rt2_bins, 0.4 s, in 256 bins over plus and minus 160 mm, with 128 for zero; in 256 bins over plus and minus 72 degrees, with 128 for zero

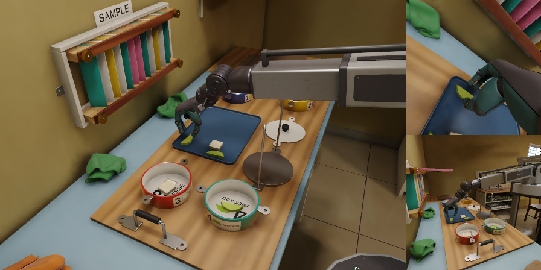R 754 -287 62, 0 0 -100, 88 -48 0, 29, tips 15 26 122, 24 70 123, 6 69 123, -8 31 78, -18 32 70. Base. Camera 629 539 640, 8 -81 -58, -100 -8 -2

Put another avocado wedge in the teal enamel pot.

0 130 127 108 128 128 128 161 128 128 128 128 128 128 128 128 128 128 128 128 128 128 128 128 128 128
